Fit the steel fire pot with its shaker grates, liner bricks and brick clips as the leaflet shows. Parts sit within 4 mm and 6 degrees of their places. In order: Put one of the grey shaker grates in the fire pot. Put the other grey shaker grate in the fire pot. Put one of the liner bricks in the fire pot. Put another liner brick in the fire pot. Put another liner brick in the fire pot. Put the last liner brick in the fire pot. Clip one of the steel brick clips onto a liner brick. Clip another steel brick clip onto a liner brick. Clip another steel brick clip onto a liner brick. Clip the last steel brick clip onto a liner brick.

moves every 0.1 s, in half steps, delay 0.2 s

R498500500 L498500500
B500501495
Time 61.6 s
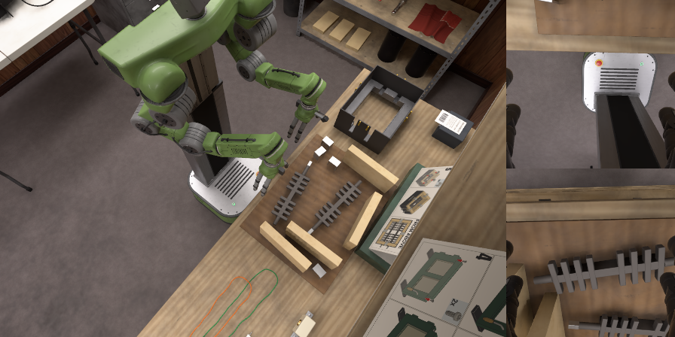C566 R515781365500600500564500577126t518426647i518574647m482574647r482426647e447745389 L551781422500600500436500423126t518574647i518426647m482426647r482574647e499746471

B499504483
B499507467
R500498504 L500498504 B499510452
R500498504 B498513440
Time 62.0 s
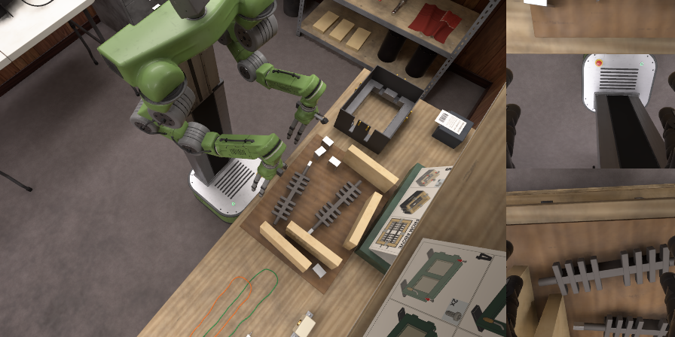C566 R513781364500600500567500574126t518426647i518574647m482574647r482426647e447745390 L551781419500600500433500426126t518574647i518426647m482426647r482574647e500746471

B498515433
B498515431
B498514433
B498513439
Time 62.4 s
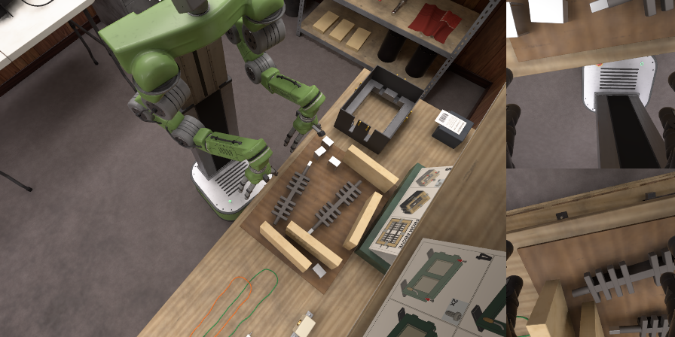C566 R501781360500600500579500561126t518426647i518574647m482574647r482426647e441745397 L549781407500600500421500439126t518574647i518426647m482426647r482574647e507746468

B499511450
B499508464
B499504479
hold
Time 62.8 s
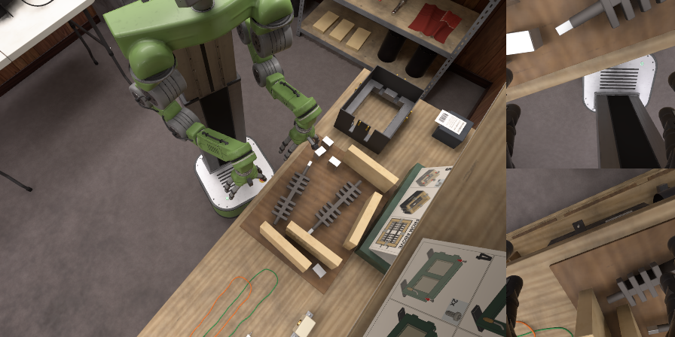C566 R490781358500600500588500547126t518426647i518574647m482574647r482426647e436745405 L544781397500600500412500453126t518574647i518426647m482426647r482574647e514746463

hold
hold
hold
hold
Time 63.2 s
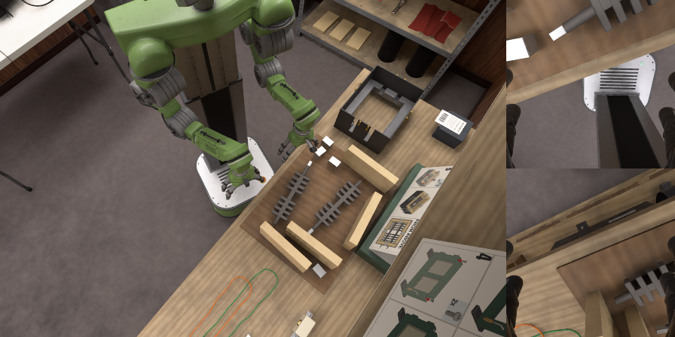C566 R488781358500600500589500545126t518426647i518574647m482574647r482426647e435745406 L543781395500600500411500455126t518574647i518426647m482426647r482574647e515746461

hold
R496500484500506500500 L508500488498512502500t500494500i500506500m500506500r500494500
R490502464500512500500 L518500472498524502500t500489500i500511500m500511500r500489500
R479504442500518500500 L527502454496538502500t500489500i500511500m500511500r500488500
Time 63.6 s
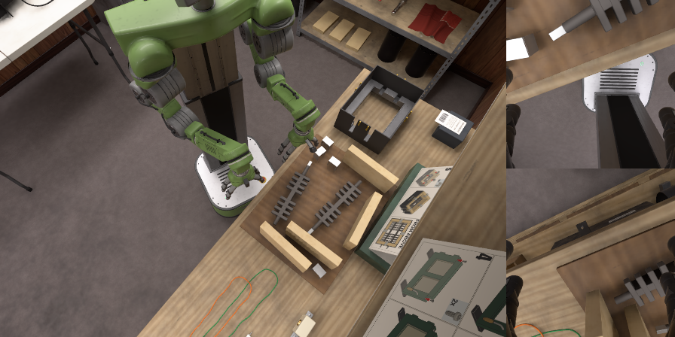C566 R488781357500600500590500544126t518426647i518574647m482574647r482426647e435745406 L544781395500600500410500456126t518574647i518426647m482426647r482574647e515746461

R471504430500522500500 L535502442492550504500t500491500i500511500m500511500r500489500
R463502427498524500500 L539502435490558504500t500494500i500511500m500511500r500489500
R457502431498526500500 L541502437490560504500t500495500i500511500m500511500r500489500
R449502437498526500500 L539502439490562502500t500495500i500511500m500511500r500489500
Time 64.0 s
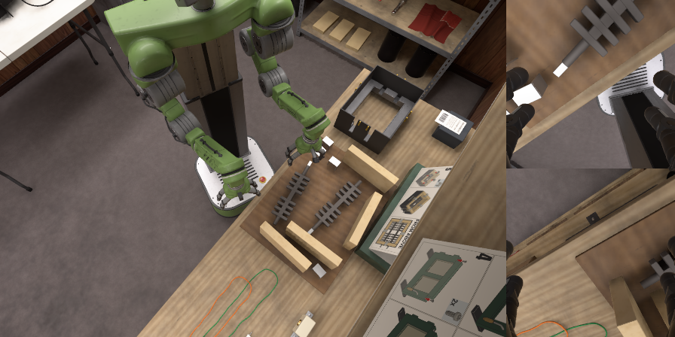C566 R483782344500600501595500531126t518426647i518574647m482574647r482426647e438745402 L550782384496600497401496486103t518560647i518441647m482441647r482559647e520747452

R443500441498526500500 L535502442488562502500t500493500i500511500m500511500r500489500e533504448
R437500447498526500500 L533502446486562502500t500492500i500511500m500511500r500489500e531496456
R431500451498524500500 L533504448484562500500t500491500i500511500m500511500r500489500e531496462
R427502457498524502500 L531504450484562498500t500491500i500505500m500505500r500495500e529496464
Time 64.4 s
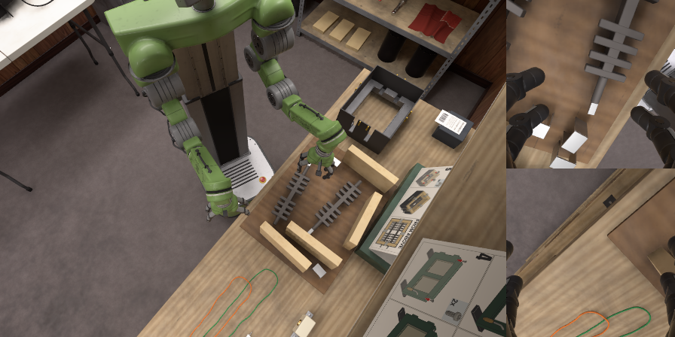C566 R472782330500600501599500512126t518426647i518574647m482574647r482426647e438745395 L558783371491599493406493532081t518552647i518455647m482455647r482545647e527749439

R425500461498526502500 L529506452484560498500t500491500i500504500m500504500r500496500e528494466
R424498467498526500500 L527506456484560498500t500492500
R422498473500524500500 L525508460482560498500t500498500i500509499m500509499r500492499
R420500481500524502500 L523508462482560496500t500488498i500523495m500523495r500477495
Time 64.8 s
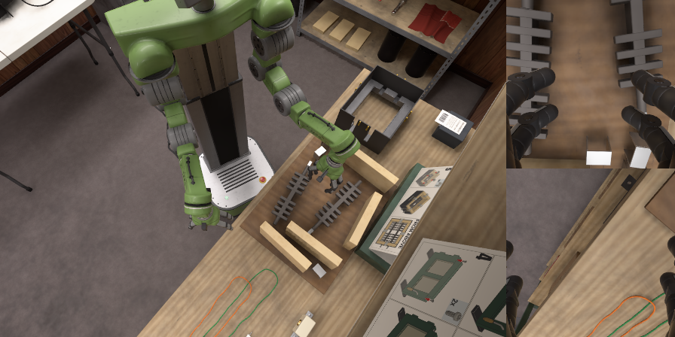C566 R456783321500600500600500493126t518426647i518574647m482574647r482426647e436746391 L565784359486598488430498571062t518541647i518462647m482462647r482537647e534747430

R418498485498526502500 L523510464480560496500t500496499i500504499m500504499r500496499
R416498489498526502500 L522510468480560496500t500499500i500492501m500492501r500508501
R418498493500524502500 L520512470480560494500t500504501
R420498499500524502500 L518514472480558494500
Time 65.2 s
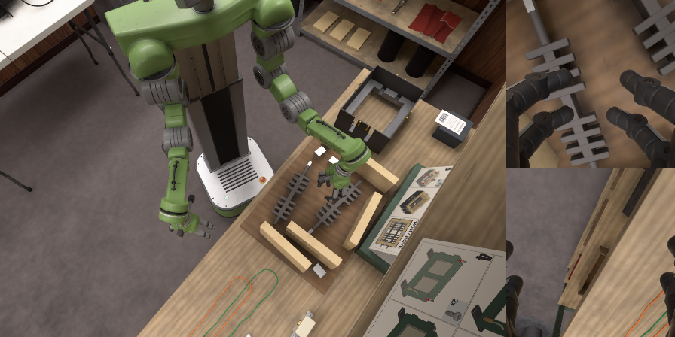C566 R439783316501600500597499474126t518426647i518574647m482574647r482426647e432745389 L570786351481597483468510594042t518533646i518475645m482475645r482525645e540749423

R424498503500522500500 L518516476478558492500
R438500505500518500500 L516518480476558492500
R458498505500512502500 L514520482478558492500
R478498504500506502500 L512524484478558492500
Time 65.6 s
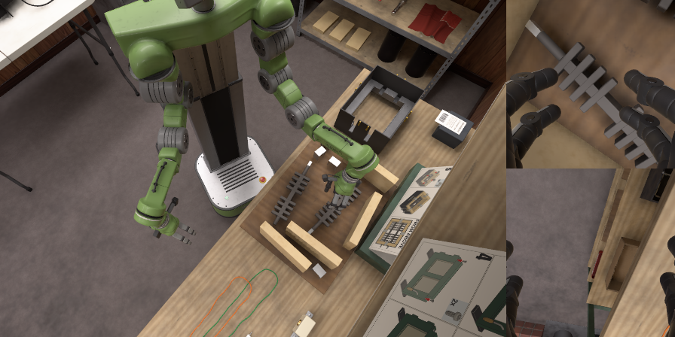C566 R422783316501600500591499458126t518426647i518574647m482574647r482426647e428745389 L574790344476595478512525596055t518536647i518464647m482464647r482536647e545751418

Re500516496 L510526486476556490500
L508530490476554490500
L506532494478546490500
L504534496486530494500
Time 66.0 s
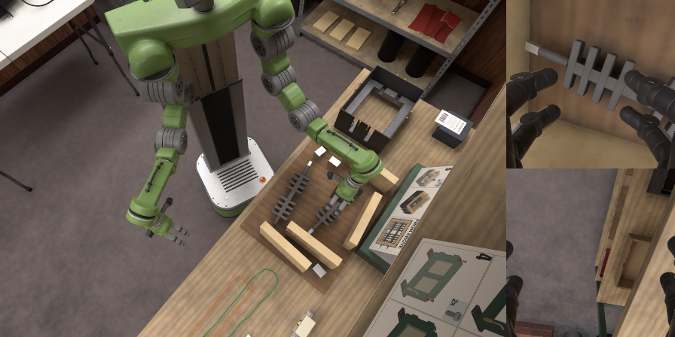C566 R418783316500600500589500455126t518426647i518574647m482574647r482426647e426745388 L576796340471592474552538577056t518536647i518464647m482464647r482536647e548754416

L502532498494514496500
L500518502498504498500
hold
L500498502498500500500
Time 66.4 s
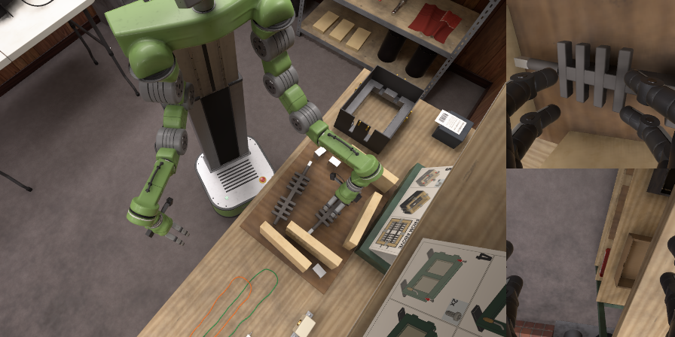C566 R418783316500600500589500455126t518426647i518574647m482574647r482426647e426746388 L577803339469591472567541562056t518536647i518464647m482464647r482536647e549757416

hold
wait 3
L498498504
R498498504
hold
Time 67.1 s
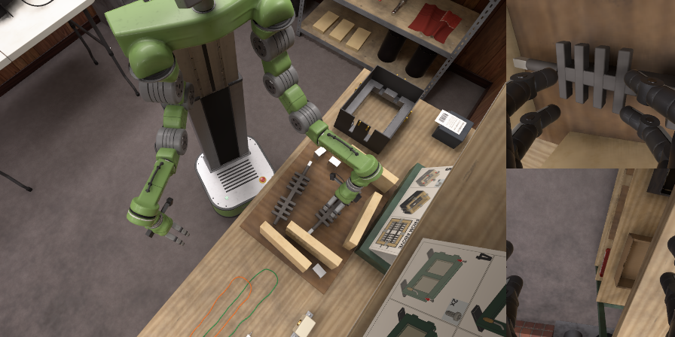C566 R418783316500600500589500455126t518426647i518574647m482574647r482426647e426746388 L577803339469591472567542561056t518536647i518464647m482464647r482536647e549758417

hold
hold
L500516502
L500534504
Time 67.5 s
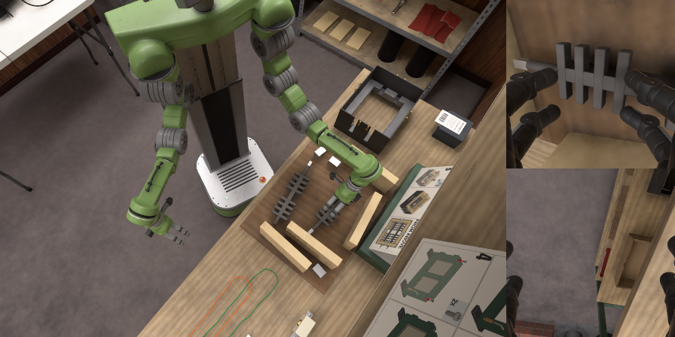C566 R418783316500600500589500455126t518426647i518574647m482574647r482426647e426746389 L577803339469591472567542561056t518536647i518464647m482464647r482536647e549758417

L500538504
L500532502
L498522500
L496512500
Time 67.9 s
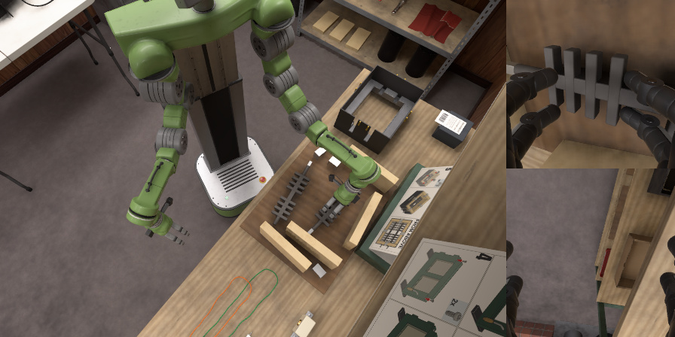C566 R418783316500600500589500455126t518426647i518574647m482574647r482426647e426746389 L577809339469591472567542561056t518536647i518464647m482464647r482536647e549759417

L494506498
L494506498
L494504498
L494504498
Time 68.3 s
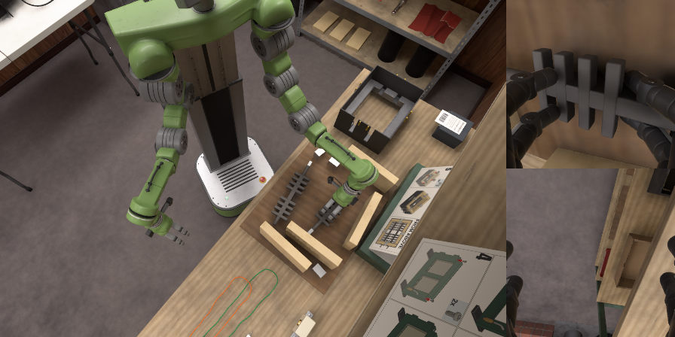C566 R418783316500600500589500455126t518426647i518574647m482574647r482426647e426746389 L577812339469591472567542561056t518536647i518464647m482464647r482536647e548760417

hold
hold
hold
L498502500
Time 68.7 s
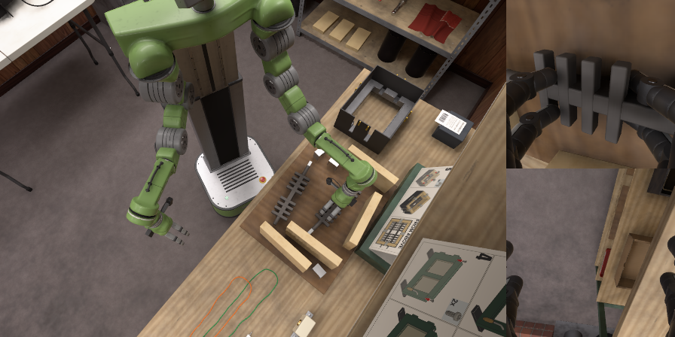C566 R418783316500600500589500455126t518426647i518574647m482574647r482426647e426746389 L576813338469591472567542561057t518536647i518464646m482464646r482536647e548760417

L498504500
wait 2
Lr500495500
hold
L498504500500500500500r500495500
Lt500495499i500507499m500507499r500494499
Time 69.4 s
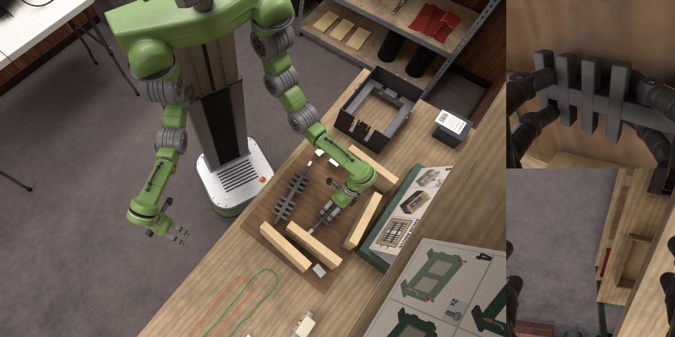C566 R418783316500600500589500455126t518426647i518574647m482574647r482426647e426746388 L576813338469591472567542561057t519536647i518463646m482463646r482534647e548760417

Lt500486497i500521496m500521496r500482496
Lt500477494i500533490m500533490r500470490
L498502502t500476493i500534489m500534489r500468489
hold
Lr500471489
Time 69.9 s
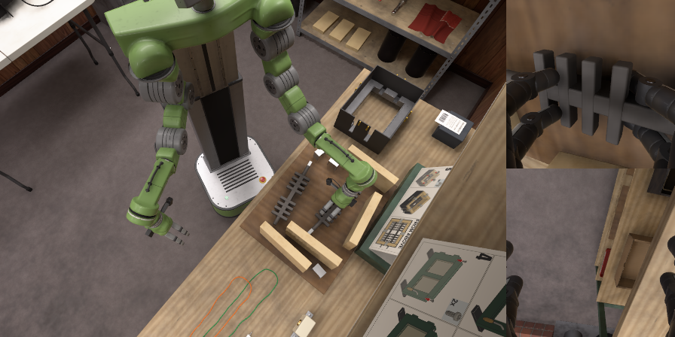C566 R418783316500600500589500455126t518426647i518574647m482574647r482426647e426746388 L576813338469591471567543561051t519533646i518466646m482466646r482530646e548760417

Lr500471490
Li500527493m500527493r500470489
L498492502
L498472502
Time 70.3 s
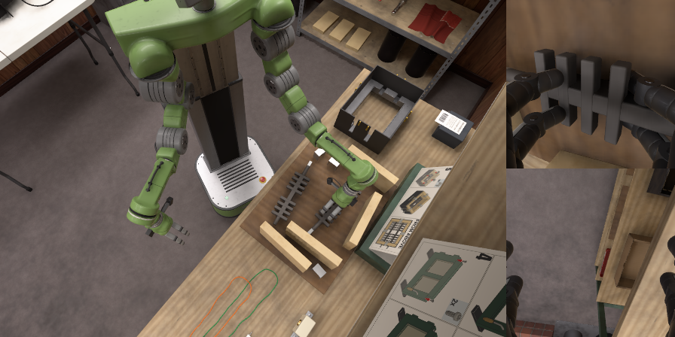C566 R418783316500600500589500455126t518426647i518574647m482574647r482426647e426746388 L576813338467589470566545560047t519533646i518470644m482470644r482529646e548760417

L500442506
L508406512
L514382518i500528490m500528491
R496498506498500500500 L518364526
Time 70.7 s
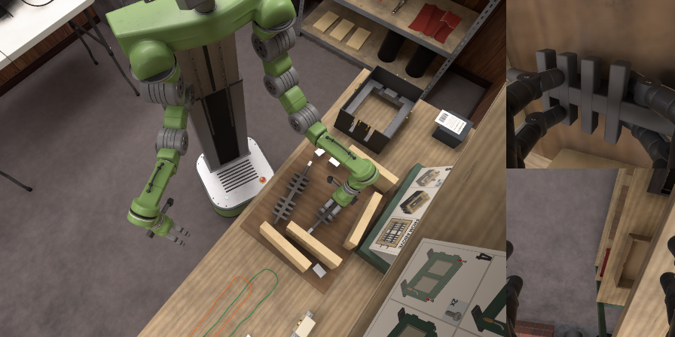C566 R418783316500600501589500455126t518426647i518574647m482574647r482426647e426746389 L575808339466590471566544561046t519533646i518470646m482470645r482529646e548760418

L527374538e522452494
L539398553
L549426569504498496500
R498498502 L557442581
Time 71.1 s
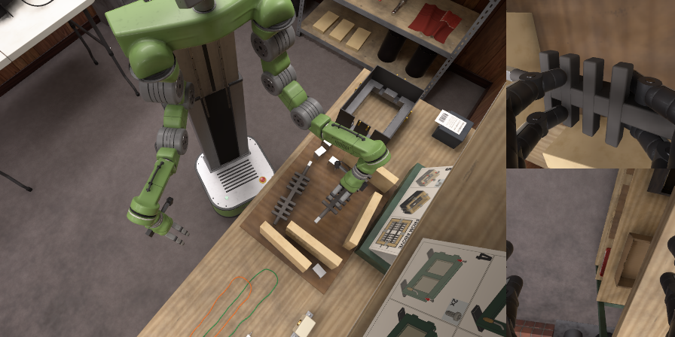C566 R418783316500600500589500455126t518426647i518574647m482574647r482426647e426746389 L580786346468590470566544561046t519534646i518472646m482472645r482528646e550754419

L559454589502498496500
L559458591502498496500
L557460591502496496500
L557460591502496496500
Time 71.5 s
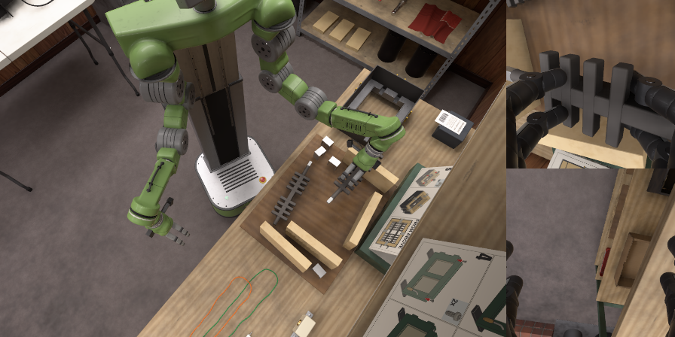C566 R418783316500600500589500455126t518426647i518574647m482574647r482426647e426746389 L592778363468590469565545562046t519534646i518472646m482472645r482528646e554748426

L559464591502496496500
L559470593502496496500
L557476593504494494500
L557478593504494494500
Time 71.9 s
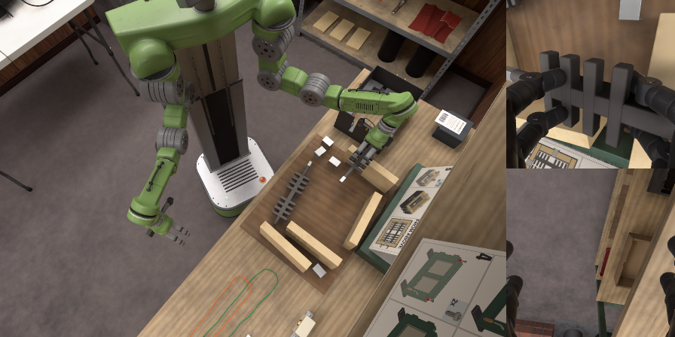C566 R418783316500600500589500455126t518426647i518574647m482574647r482426647e426746389 L604774382467589467562547563046t519534646i518472646m482472645r482528646e557739435

L559478595502496494500
Re500502498 L557480595502496494500e528454530
Re500504498 L555482593504494494500e530462530
L555480593e536476529
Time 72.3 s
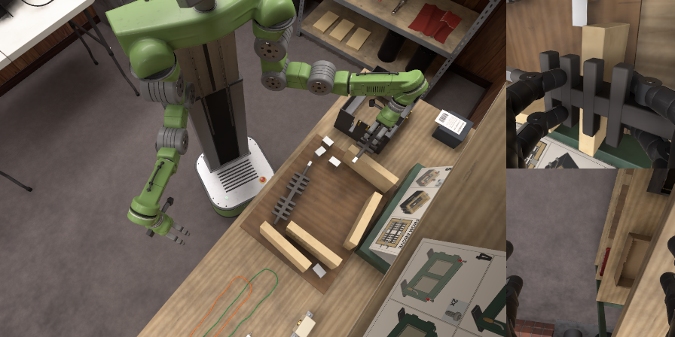C566 R418783316500600500589500455126t518426647i518574647m482574647r482426647e426746389 L617773402467588465559548565046t519534646i518472646m482472645r482528646e562732443

L555484593506496494500e542482529
L557484593e544480531
L555490591504498494500e544486531
L549502583504498494500e542492531
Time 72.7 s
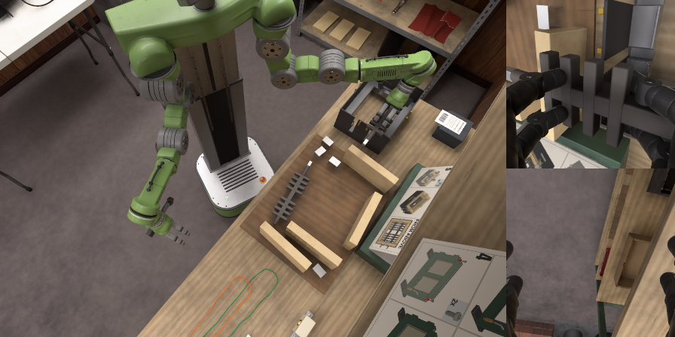C566 R418783316500600500589500455126t518426647i518574647m482574647r482426647e426746389 L629773422468587464557548566046t519534646i518472646m482472645r482528646e571726450

L537512563
L521516538
L508508518506498492500
Le496510496
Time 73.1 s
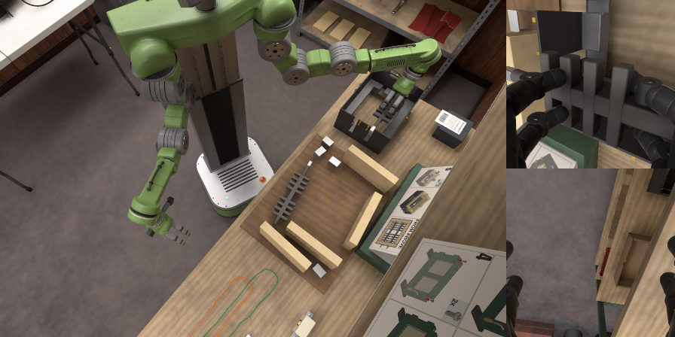C566 R419782316500600500589500455126t518426647i518574647m482574647r482426647e426746388 L639778437467587463556549566046t519534646i518472646m482472645r482528646e581725458

hold
L498484502
hold
hold
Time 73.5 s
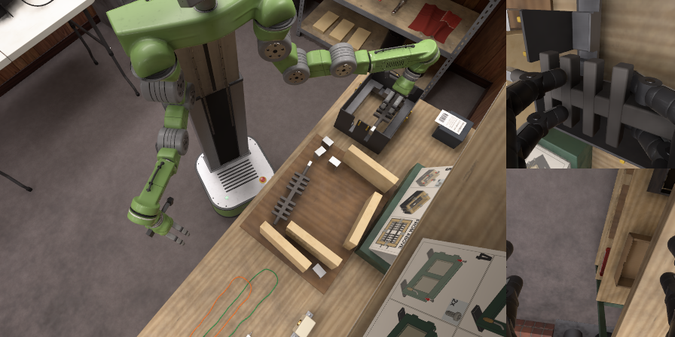C566 R418783316500600500589500455126t518426647i518574647m482574647r482426647e426746388 L640780438469588463556548567046t519534646i518472646m482472645r482528646e582727459

L498488502506500498500
L494492502508502500500
L494500502
L494510502506500498500
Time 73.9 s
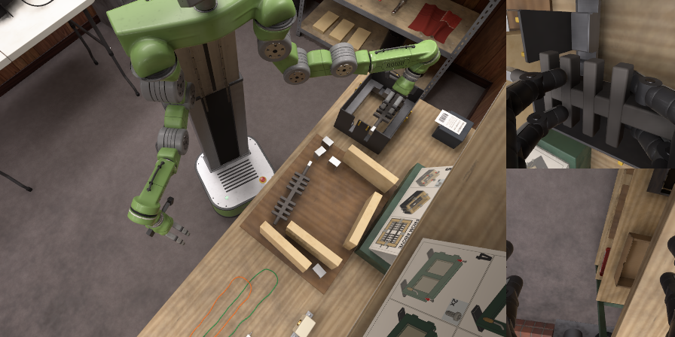C566 R419783316500600500589500455126t518426647i518574647m482574647r482426647e426746388 L640781438468587464556549567046t519534646i518472646m482472645r482528646e582727458

L496520502e498516494
L498526502e498512496
L498542502
L498554504
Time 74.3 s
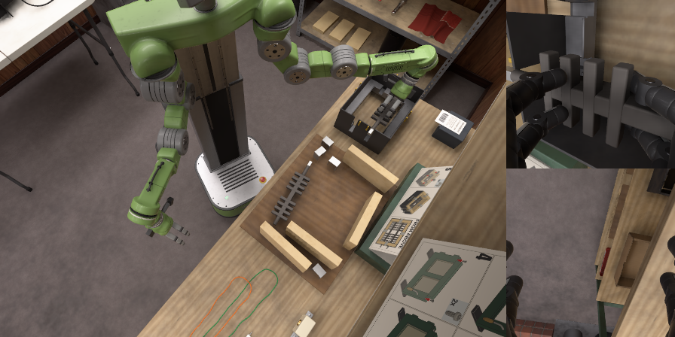C566 R418783316500600500589500455126t518426647i518574647m482574647r482426647e426746388 L639786438466587465555549568046t519534646i518472646m482472645r482528646e583729458

L496554504
L498544502
L498530502
L498518504
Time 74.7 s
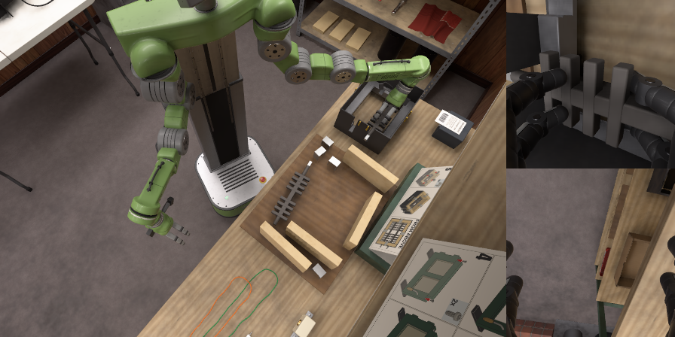C566 R419783316500600500589500455126t518426647i518574647m482574647r482426647e426746388 L639800438465587465555549567046t519534646i518472646m482472645r482528646e583736458

L498512504
L500512502
L500512502
L498510502
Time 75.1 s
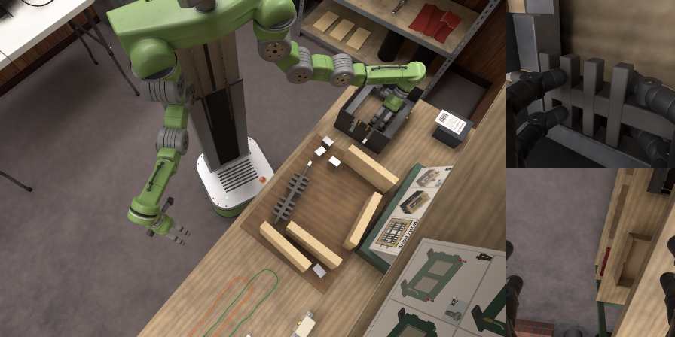C566 R418783316500600500589500455126t518426647i518574647m482574647r482426647e426746388 L639807438466587465555549568046t519534646i518472646m482472645r482528646e583741458

L498500504
L498496504506500494500
hold
hold
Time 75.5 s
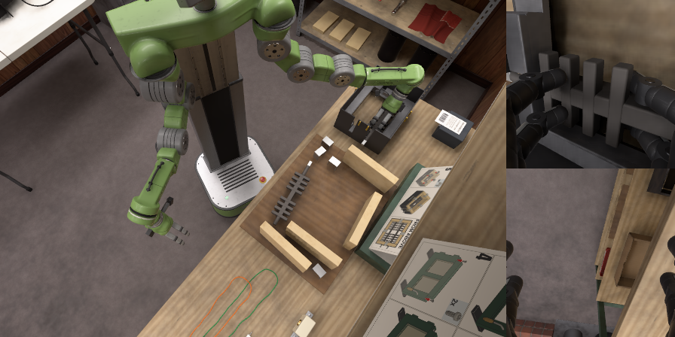C566 R418783316500600500589500455126t518426647i518574647m482574647r482426647e426746388 L639810438466587464555549567046t519534646i518472646m482472645r482528646e584742458

Lt500501501i500503499m500504499r500496499
Lt500502501i500488501m500488501r500509500
Lt499502501i500487502m500487502r500509500
Lt499500500i500487501m500487501r500508499
Lt499498499i500490499m500490499r500508499
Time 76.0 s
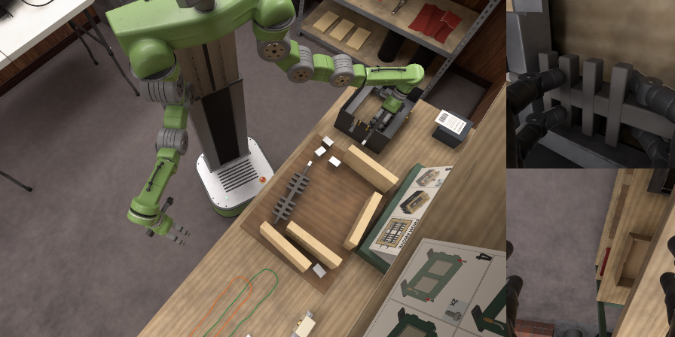C566 R418783316500600500589500455126t518426647i518574647m482574647r482426647e426746388 L640810438467587465556548568049t519536647i518470646m482470645r482531647e584742458

Lt500496498r500506499
Lt501494498i500497499m500498499r500503500
Lt502493499r500500501
Lt502493499i500501500r500497501
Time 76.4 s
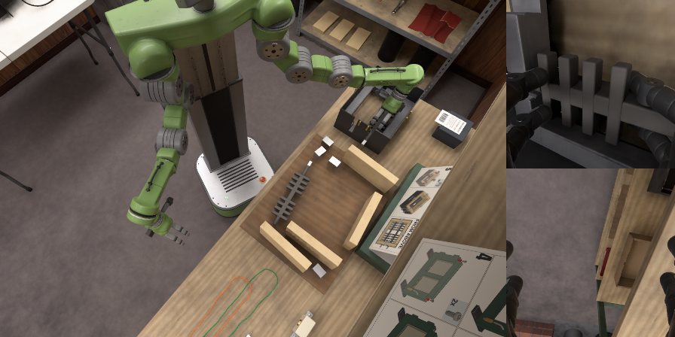C566 R418783316500600500589500455126t518426647i518574647m482574647r482426647e426746388 L639810438468589467557546568064t518536647i518456646m482455645r482537646e583743458

Lt501494500r500495501
Lt500496500r500494500
Lt498502501r500500499
R494500500 Lt497504501
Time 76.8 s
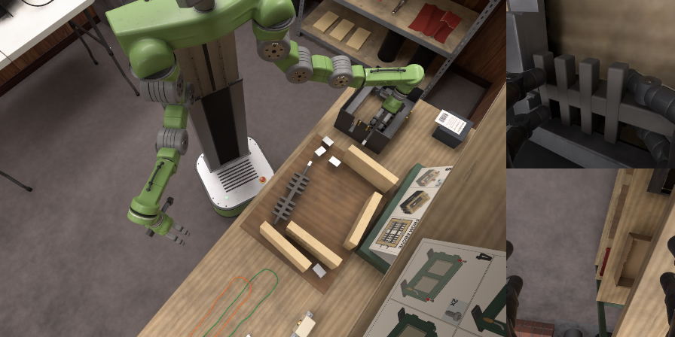C566 R418783316500600500589500455126t518426647i518574647m482574647r482426647e426746388 L640810438468589467557546568061t520532646i518455646m482455645r482534647e583743458

R480502496500506500500 L498494500504498492500t497505500r500504499
R464504492500510500500 L502492504506498484500r500505499
R446504497500514500500 L502500504506498488500t501500499r500503500
R436502503500518500500 L502498504504500494500t503496499r500499501
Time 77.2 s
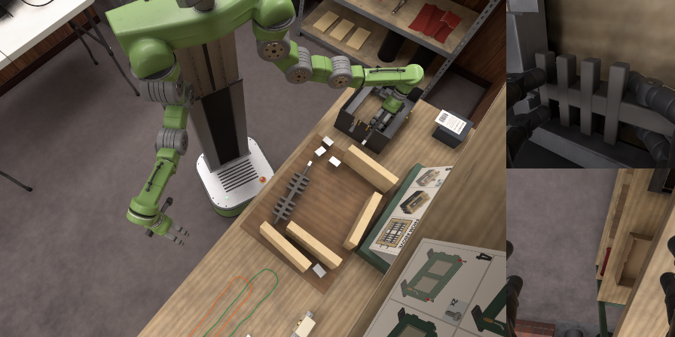C566 R417783316500600500588500453126t518426647i518574647m482574647r482426647e426746388 L640810438470590468557544569065t517536647i518455646m482455645r482534646e582744457

R446500507500516500500 L504480506502500498500t504493499r500498501
R462500509500510500500 L502482506t502496500r500497501
R480498506 L500476504t500500501r500498500
R492500502498502500500 L496460500t499502501m500500501
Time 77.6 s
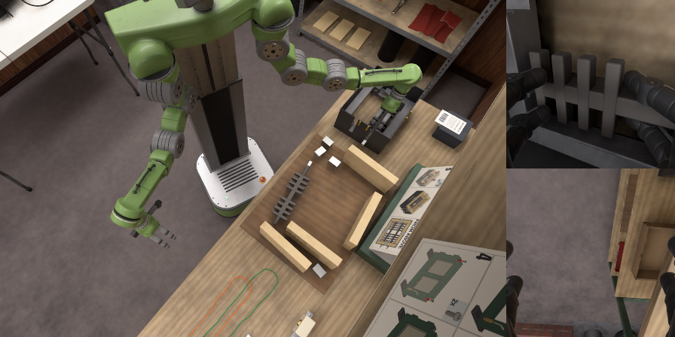C566 R405784316500600500583500444126t518426647i518574647m482574647r482426647e423746386 L641808439476592470560538571062t519534646i518455646m482455645r482535646e579746457

L494430492t498502500r500501500
L490414480t499501500r500501500
L486404468i500500501m500501501
L479406456
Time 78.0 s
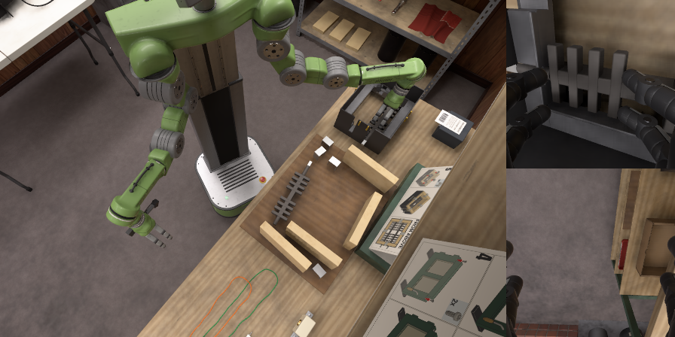C566 R403784316500600499581500442126t518426647i518574647m482574647r482426647e422747387 L641800439476592470559538571063t519534647i518456646m482455646r482534646e578742457

L473416446500500502500
R498498502 L467432436
Re500500500 L459446425498498502500e472458470
L451456415
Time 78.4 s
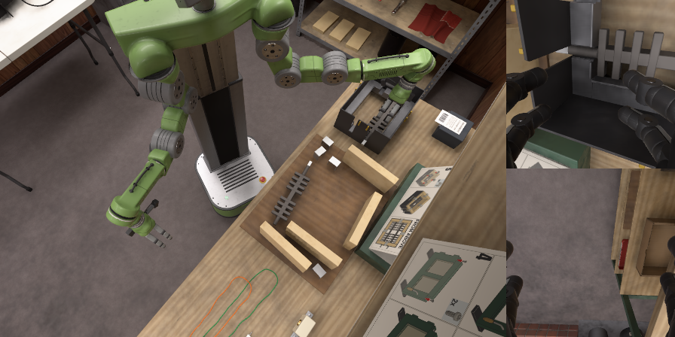C566 R403784316500600499581500442126t518426647i518574647m482574647r482426647e422747387 L637781430477593471559537571063t518535647i518455647m482456646r482534646e575731453

L445472411
L441486411498498504500
Re500490498 L437496413
L433504415498496502500
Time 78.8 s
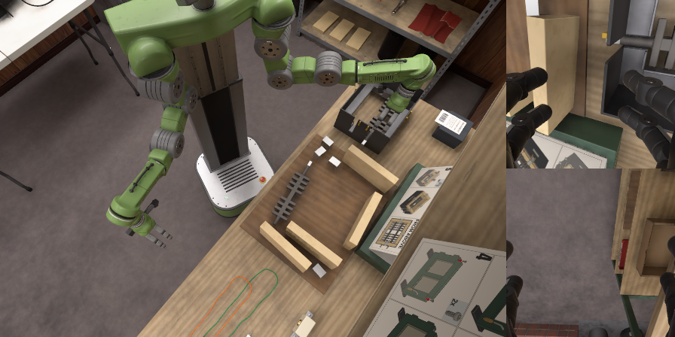C566 R403784317500600500581500442126t518426647i518574647m482574647r482426647e422747387 L628772413477593470559538572063t518535647i518455647m482456646r482534646e567726446

L431512419498496502500
R498500502 L427518423498496502500e458534479
L423520425
L421520429498496502500
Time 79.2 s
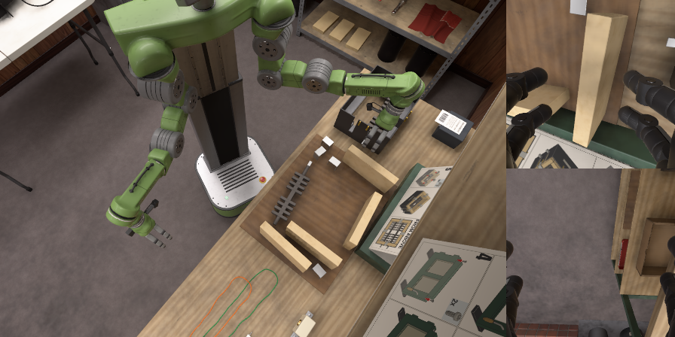C566 R403784316500600499581500442126t518426647i518574647m482574647r482426647e422746387 L614772394477592469556538573063t518535647i518455647m482456646r482534646e557729441

L419520433498496502500
L419526437498496502500
L417526441498496502500
L413528445498496502500
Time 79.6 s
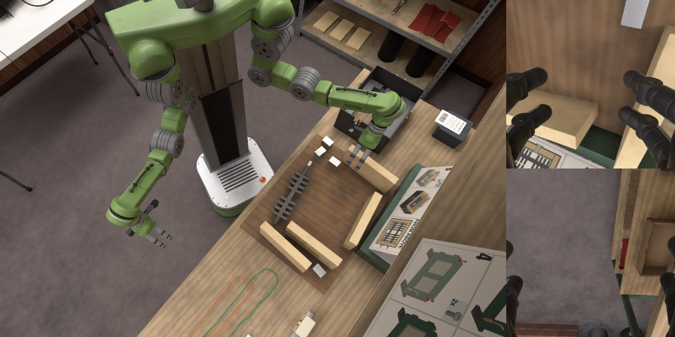C566 R403784316500600500581500442126t518426647i518574647m482574647r482426647e422747387 L597777378478592468554539575063t518535647i518455647m482456646r482534646e547735438

L411528449
L409528451498498502500
L409528453496498502500
L407528457496498502500
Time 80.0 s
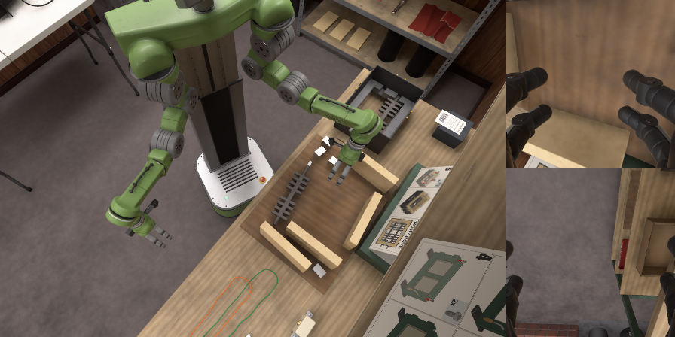C566 R403784316500600500581500442126t518426647i518574647m482574647r482426647e422747387 L578783366478592467551540576063t518535647i518455647m482456646r482534646e537740438

L405526461498498502500
L403526463
L404528467498498502500
L406530471
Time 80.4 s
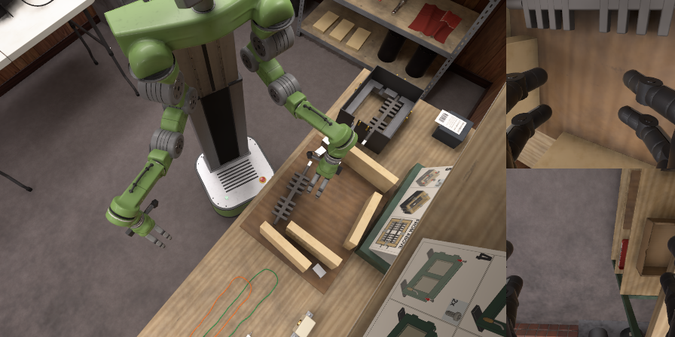C566 R403784316500600500581500442126t518426647i518574647m482574647r482426647e422747387 L558789356478591466550541577063t518535647i518455647m482456646r482534646e529744440

L412534475
L424538479
L452538489
L478534496
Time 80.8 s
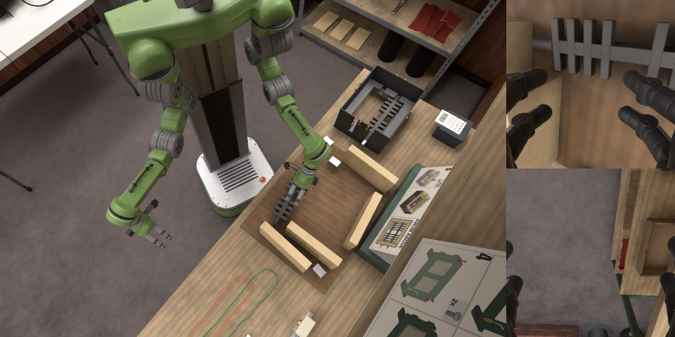C566 R403784316500600500581500442126t518426647i518574647m482574647r482426647e422747387 L538796349478591465549541577063t518535647i518455647m482456646r482534646e523748442

L494520502
L500506502
L502500502500498500500
hold
